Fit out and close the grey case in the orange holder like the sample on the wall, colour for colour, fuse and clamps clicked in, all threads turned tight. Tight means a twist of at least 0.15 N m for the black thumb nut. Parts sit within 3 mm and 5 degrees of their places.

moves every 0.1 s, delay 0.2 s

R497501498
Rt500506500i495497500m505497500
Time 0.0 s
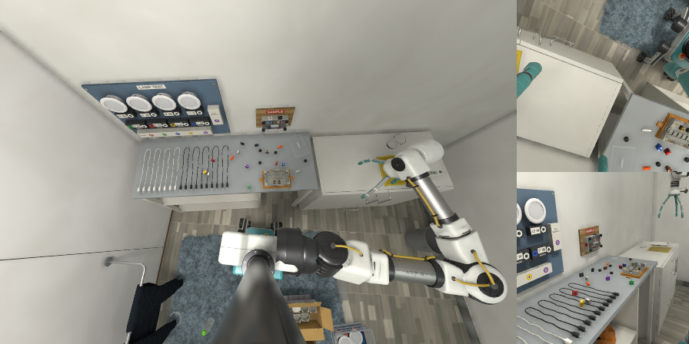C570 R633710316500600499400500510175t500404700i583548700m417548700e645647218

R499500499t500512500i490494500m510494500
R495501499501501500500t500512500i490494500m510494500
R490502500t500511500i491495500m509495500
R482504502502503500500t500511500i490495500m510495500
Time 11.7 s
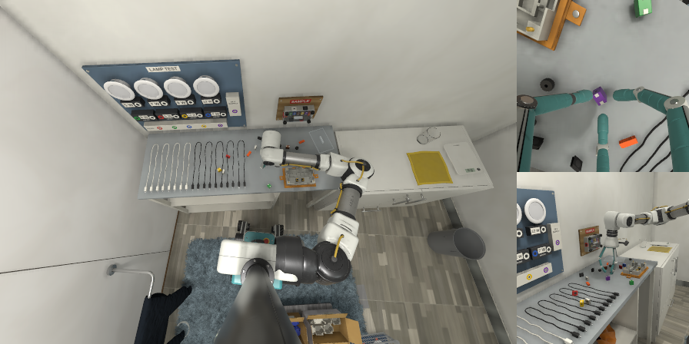C570 R511747355497600509400497499032t500478699i519511699m481511699e598676308

R500517500t500505500i496497500m504497500
R500511500t500505500
R500506499t500505500i496498500m504498500
Rt500499500i496498500m499500500
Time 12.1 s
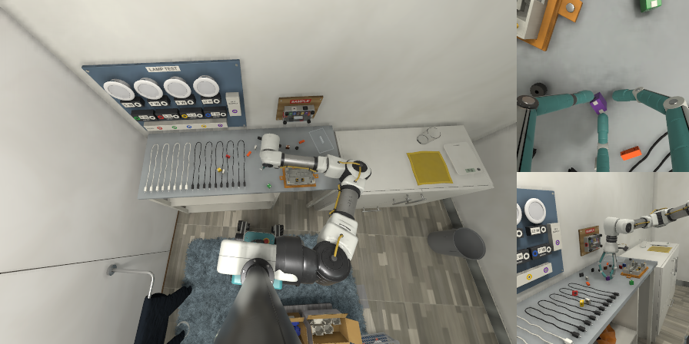C570 R511754355497600509400497499028t500480699i518510699m482510699e597678307

Rt500499500i496498500
Ri496498500m500499500
Ri496498500
Ri496498500
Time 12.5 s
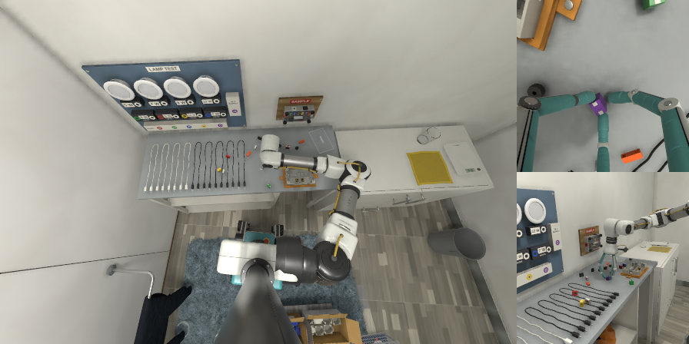C570 R511755355497600509400497499023t500481700i513507699m483510700e597679307

Ri496498500
Ri496497500
Ri496497500
Ri496497500
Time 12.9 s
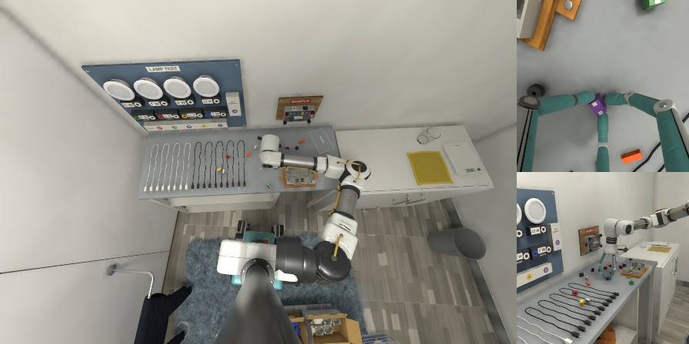C570 R510755355497600509400497499019t500481700i508505699m483510700e597679307

Rt500503499i498499499m504497499
Rt500507498i494497497m509495497
Rt500506498i496498497m507496497
Ri495498498
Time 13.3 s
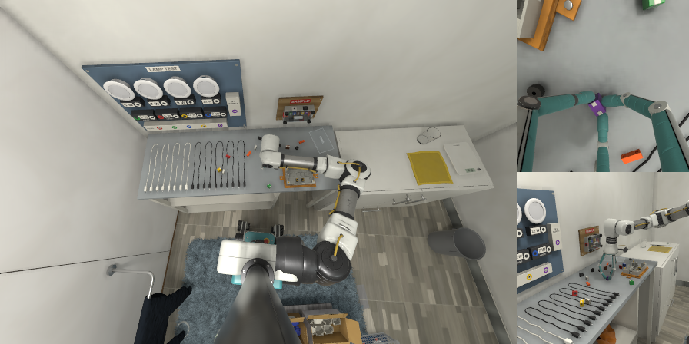C570 R510755355497600509400497499016t500481700i504502700m483510700e597679307

Rm506495498
Ri495497498
R501500499t500505499
R501498498
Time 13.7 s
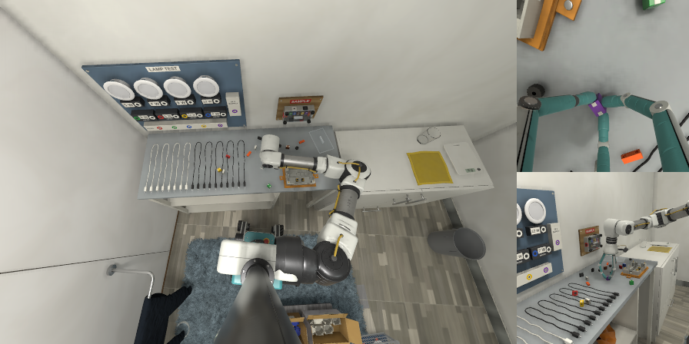C570 R510755355497600509400497499014t500483699i504502699m485510699e597679307

R503493498m507495498
R504485496500501500500
R510477494500504500500m507494498
R520471491500510500500i494497498
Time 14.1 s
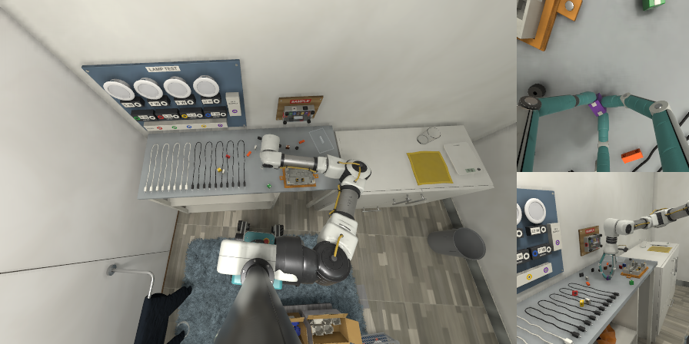C570 R511754355497600509400497499014t500483699i504502698m485510699e598679307

R536471487499518500500t500506499
R553474483499527499500t500506498m508494497
R568481480499534499500
R578489478499540499500e545492462
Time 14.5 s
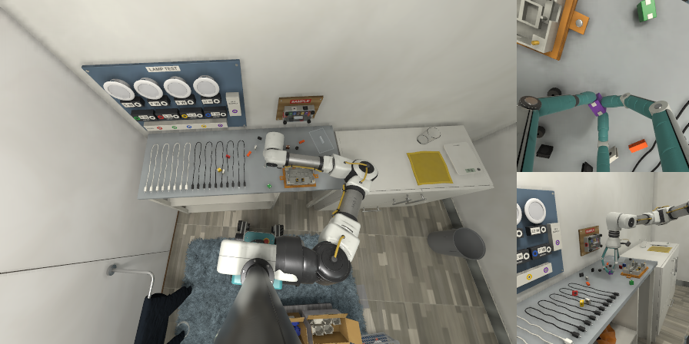C570 R517746353498600510400497509013t500483699i503502699m485509700e603675305

R583497477499542499500t500506498i494496497e545494457
R584502477500543498500m509494497e542495454
R577509479500540498500e534498458
R566514482501534498500
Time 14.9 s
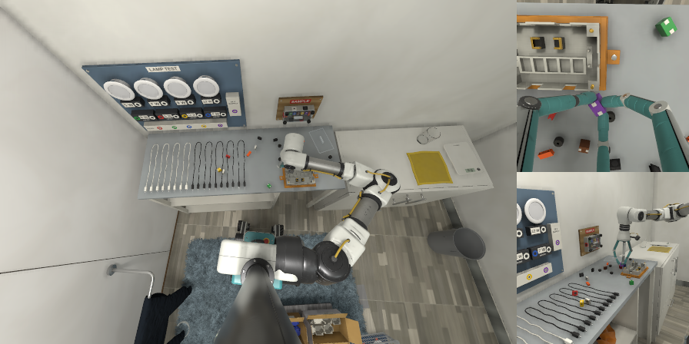C570 R540741347502600509413498549013t500483699i503502699m485510700e620672292

R549519486501526498500
R532520490501517498500
R517517495500510499500
R507512497500504499500
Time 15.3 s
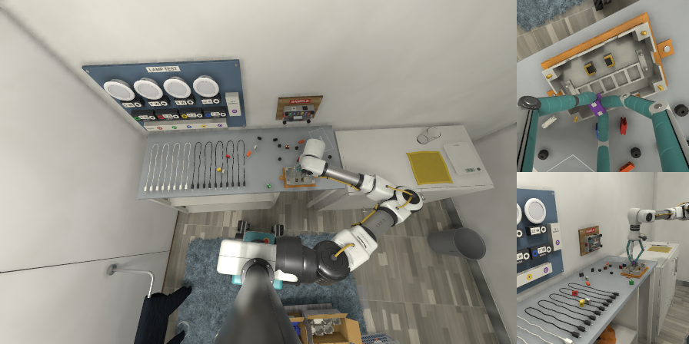C570 R563744342507599507439498579013t500483699i503502698m485510700e631671276

R502507499
hold
hold
hold
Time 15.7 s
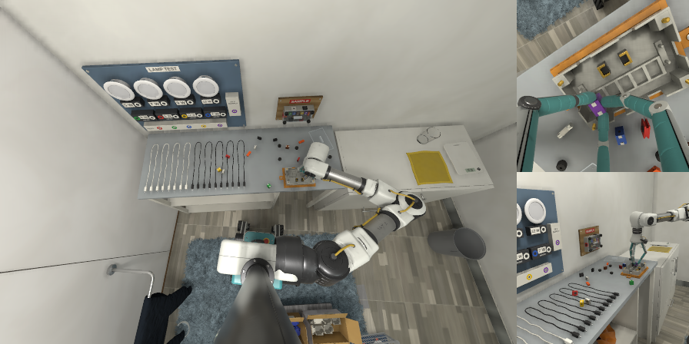C570 R568749341508599507446499584013t500483699i503502698m485510700e633672272

hold
hold
R498500499
R497500499
Rt500507498i494497498m509493496
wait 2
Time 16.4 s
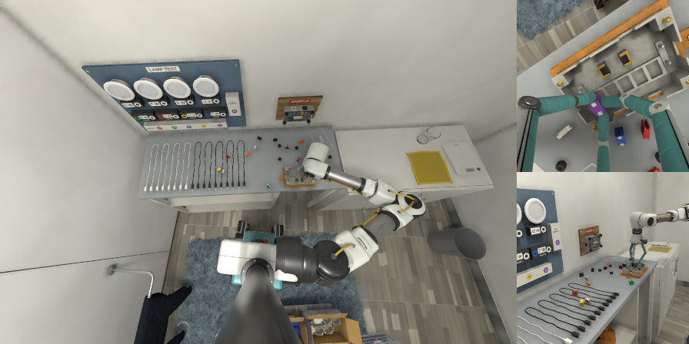C570 R568749341509599507446499584013t500483699i503502698m485510700e633672272

hold
R499501499
R499502499
R499504500500501500500
R499505499
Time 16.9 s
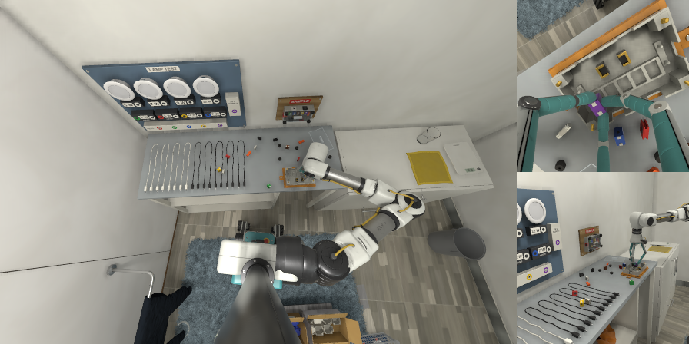C570 R567749341509599507446499584013t500483699i503502699m485509699e633672273

R499506499
R499507499
R499507499
R499506499
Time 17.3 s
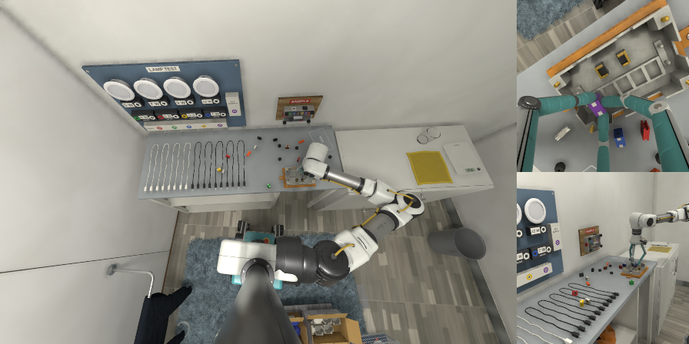C570 R567750341509599507447499585013t500483699i503502699m485509699e633673273

R499505498
hold
Rm508493497
hold
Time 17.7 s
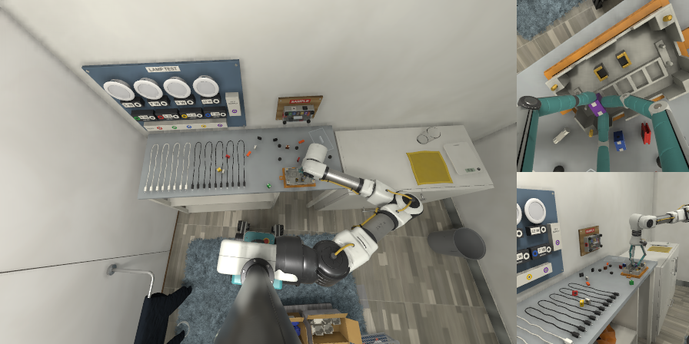C570 R567752341508599507447499585013t500483699i503502699m485509699e632674273

hold
R500501499t500503499i497499499m504496499
Rt500501500i500500501m501500500
Rt500499500i501500500m499500500
Rt500498500i501501500m499501500
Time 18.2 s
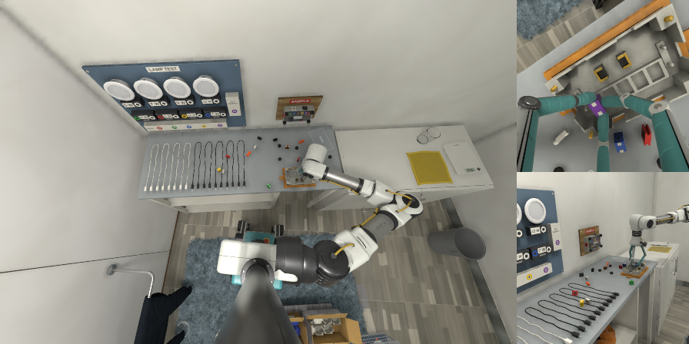C570 R567753341508599507447499585013t500483699i503502699m485510699e632674273

R499499499t500498499i502501499m498501499
R499496499t500497500i503502500m498501500
R497489499500499500500t500495500i509505500m495502500
R492482499500498500500t500496501i513508501m497501501
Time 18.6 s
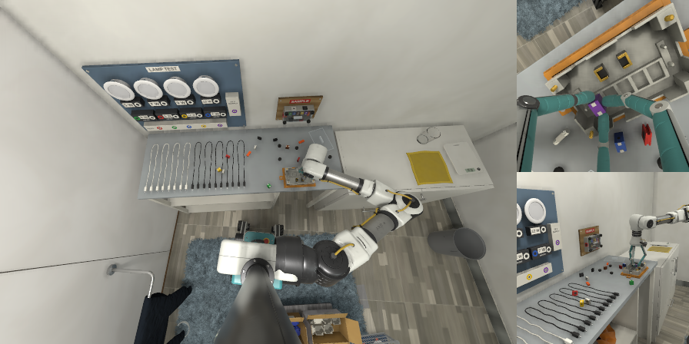C570 R567753341508599507447499585017t500481699i505503699m483511699e632674273

R480476500499495500500t500499500m499500500
R466475502499492500500t500501500m501499500
R447480503497487500500
R431487505497483499500i501500500e454503561
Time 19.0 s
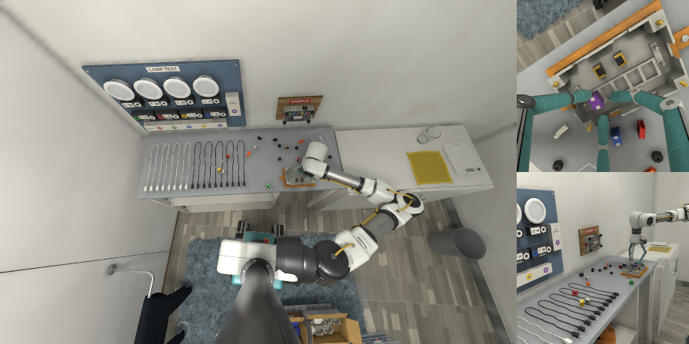C570 R565748341508599507445499584032t500476699i517510700m480512700e632673274

R419494506496480499500e442505567
R412497506496479499500e434506567
R410499505496478500500e428507562
R408500505496478501500e424506556
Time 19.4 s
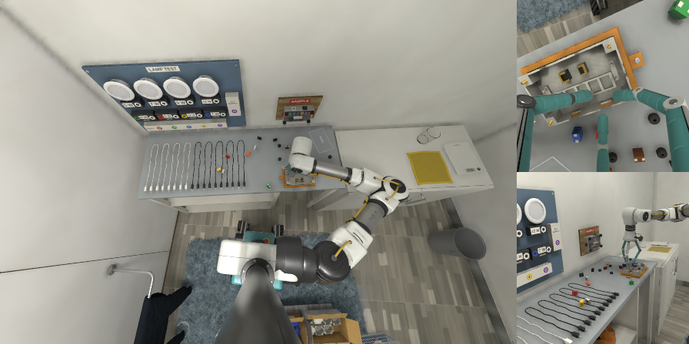C570 R545742343507600505432501573032t500477699i519511700m480512700e620673290

R408500505496477501500
R409500505496477501500
R409500505496477501500
R409500505497478501500
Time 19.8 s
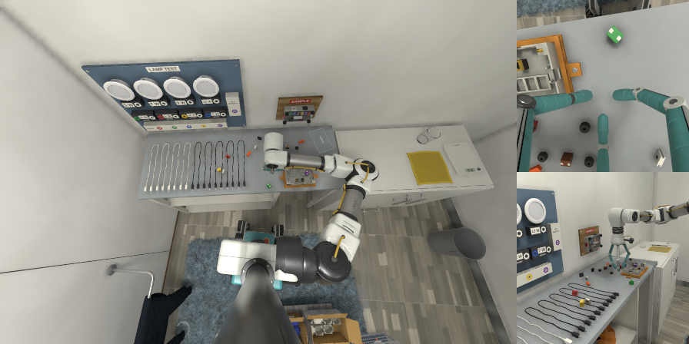C570 R516742345507600502416505553032t500477699i519511700m481512700e598674308

R409501505497478502500
R410501505497478502500
R410500505497478502500e410495510
R412500505497478502500e408492504
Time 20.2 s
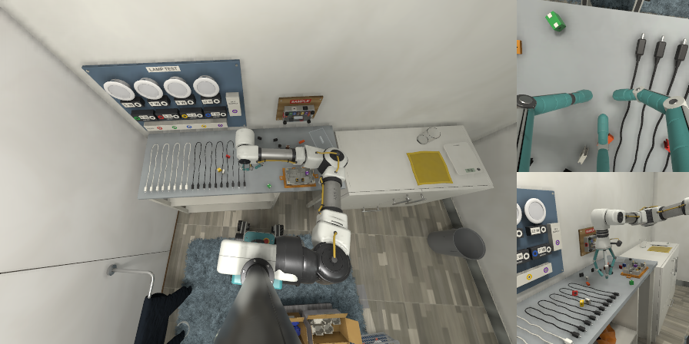C570 R487742347506600499405507530032t500477699i519511700m481512700e571674319

R418500504497479503500e412491498
R427500503498481503500
R443502502499485503500
R460503500499489502500
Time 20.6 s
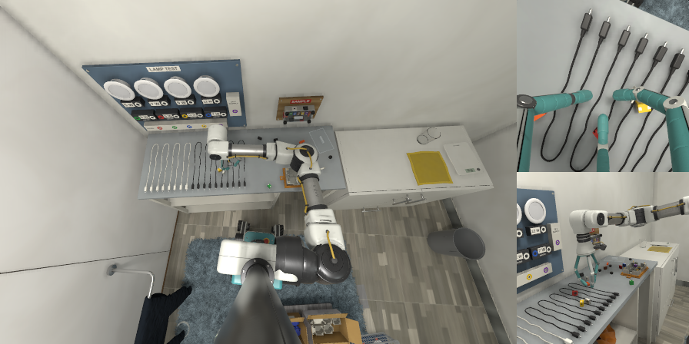C570 R458742349506600495400506505032t500477699i519511700m481512700e543672321

R478505499
R490505498
R498504498
hold
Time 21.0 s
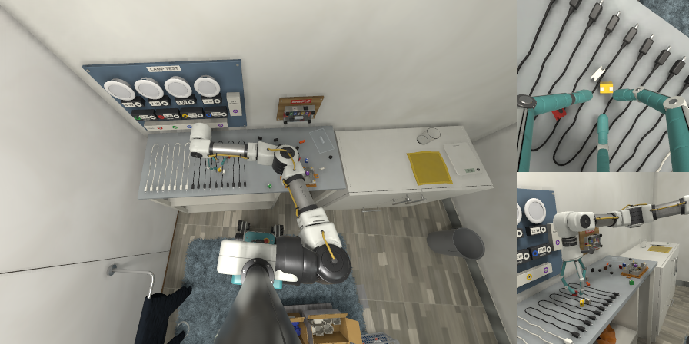C570 R442743349505600494401504490032t500477699i519511700m481512700e527670318

R501501498
hold
hold
R501505498
R501510497
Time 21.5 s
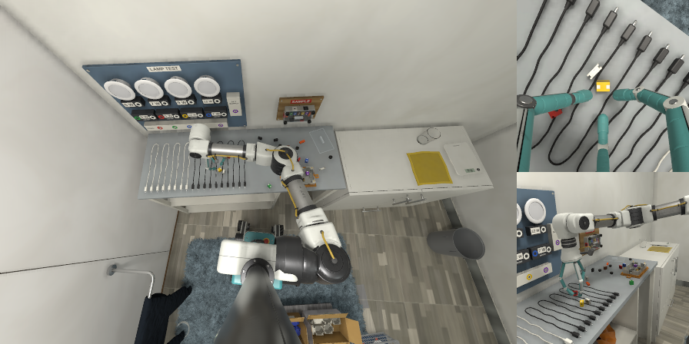C570 R441744349504600494401503490032t500477699i519511700m481512700e526671318

R501518496
R501522496
R502524496
R502521496t500502501i497498500m502498500
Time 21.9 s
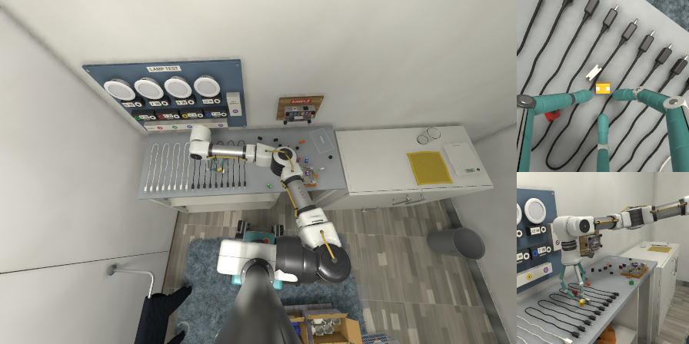C570 R441747349504600494401503490032t500477699i519511700m481512700e526672318

R502517497t500504501i495497500m504497500
R502511497501499500500t500504500i495497500m504497500
Rt500506500i495497500m505498500
R502503496t500501500i499500500m505498500
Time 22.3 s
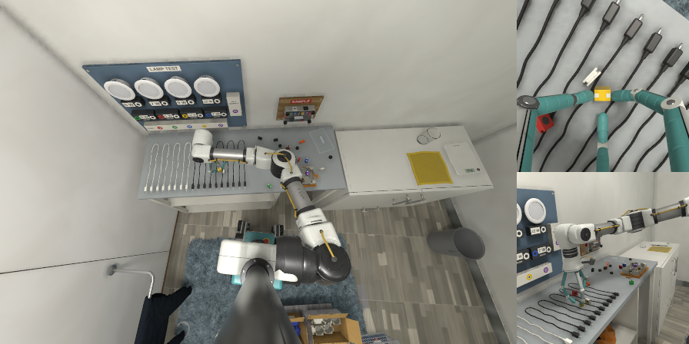C570 R441754349504600494401503490026t500480700i516509700m483509700e526676317

R502502496500500500500m504498500
Rt500500499i500499499m504497500
Rm504497500
R501500498m504497500
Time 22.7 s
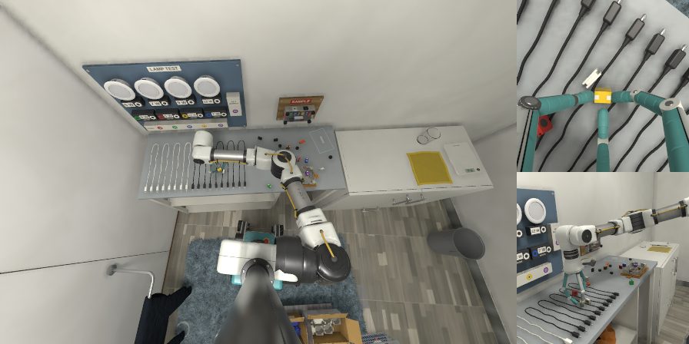C570 R442755348504600495401503489021t500481700i515510700m489507700e526677317

Rm505498500
Rm505498500
Rm505498500
Rt500503499i496497498m503498498
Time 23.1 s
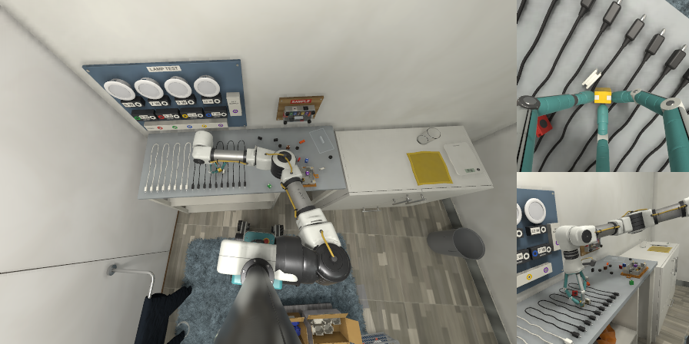C570 R442755348504600494401503489017t500481699i515510700m494504700e526677317

Rt500507498i491494497m506496496
Rt500507498
Rt500507498m505497498
Ri493494497
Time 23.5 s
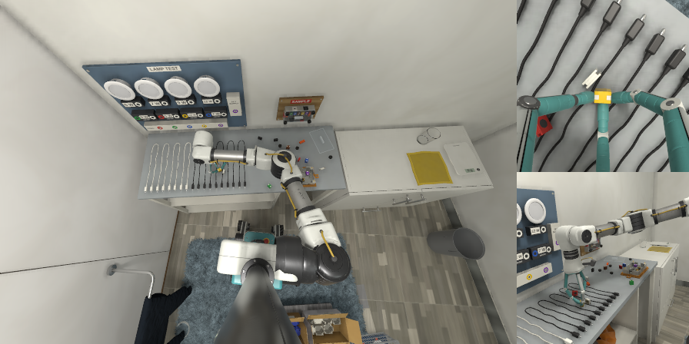C570 R442755348504600494401503489012t500482699i514510699m498501698e526677317

hold
Ri493493497
R501499498
R501497498
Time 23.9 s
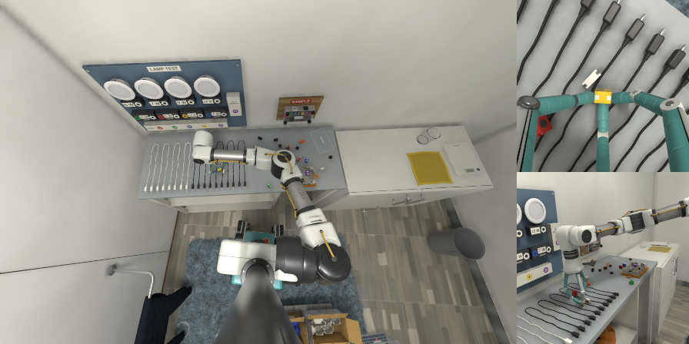C570 R442755348504600494401503489012t500482699i513510699m498501698e526677317

R501492499
R502485499500499500500
R510477499500497500500
R522471498500495500500e513484507
R539470497500491500500
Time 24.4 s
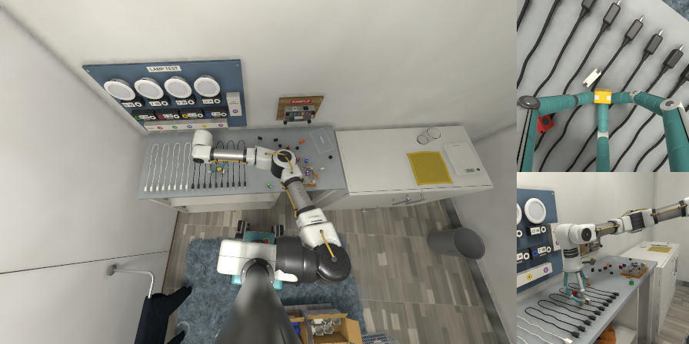C570 R442753348504600494401503489012t500482699i514509699m498501698e526676317

R557474495500486499500
R573481493500482499500
R584490492500479498500
R589495491500478498500e577497499
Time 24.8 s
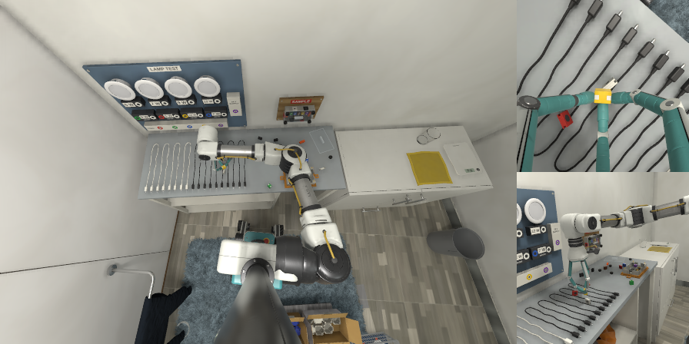C570 R452744348504600495402503480012t500482699i514509699m498501698e538672321

R591498491500477498500e577496493
R591500491499477498500e578495487
R592501490499477498500
R591501490499477497500i494492497m504498498
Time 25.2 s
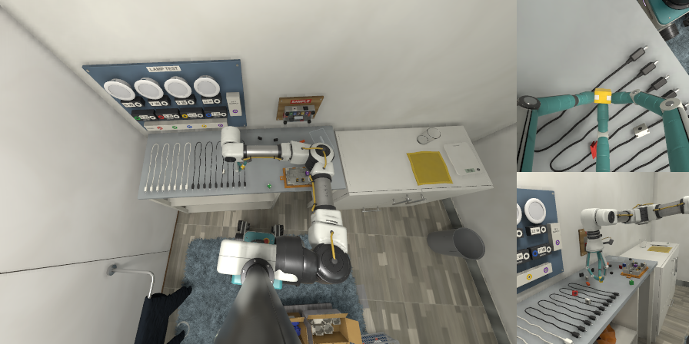C570 R480741346507600498410505457012t500482699i514509699m498501698e565670321

R591501490499477497500
R591500490498477497500
R591500490498478497500
R591502491498478497500
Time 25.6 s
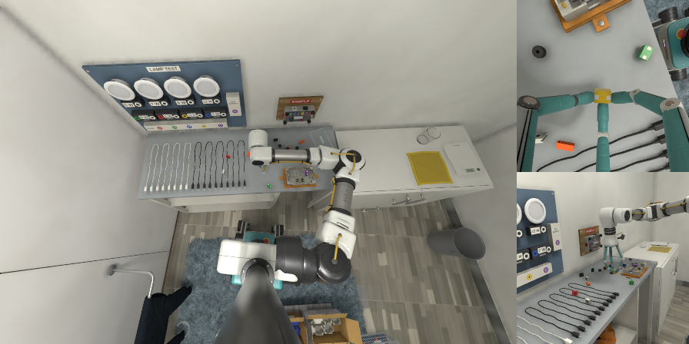C570 R509741344509600499425506435012t500482699i514509699m498501698e591668313

R589504491499478497500e557492455
R582509491499479498500i493493497m503499499
R571514492499482498500
R555518494499486498500
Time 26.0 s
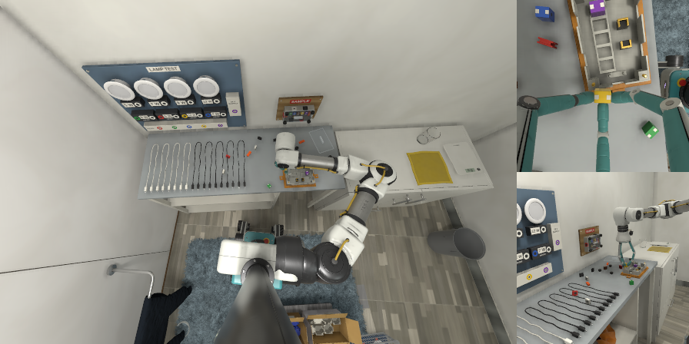C570 R539741342512599500444507418012t500482699i514509699m498501698e614666298

R536520496499491498500
R520518497
R508513498500498499500
hold
